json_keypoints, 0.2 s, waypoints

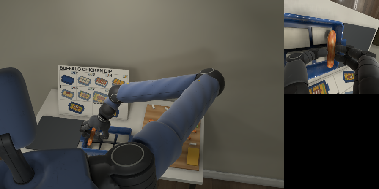R 693 -160 63, 18 42 -89, 37 81 45, 19, tips 0 -22 158, 15 19 160, -15 19 160. Camera -334 -163 1332, 69 -19 -70, -28 -96 -2
{"arm": {"points": [671.0, -210.3, 170.2, 685.5, -176.2, 54.4, 699.6, -144.7, 72.0], "thumb": [0.0, -22.3, 158.3], "index": [15.2, 18.8, 159.6], "middle": [-15.2, 19.1, 159.6]}}

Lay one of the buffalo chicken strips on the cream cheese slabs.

{"arm": {"points": [670.8, -211.8, 154.6, 688.5, -170.7, 42.6, 697.1, -151.4, 53.6], "thumb": [0.0, -14.2, 154.6], "index": [15.2, 11.0, 156.5], "middle": [-15.2, 13.1, 157.1]}}
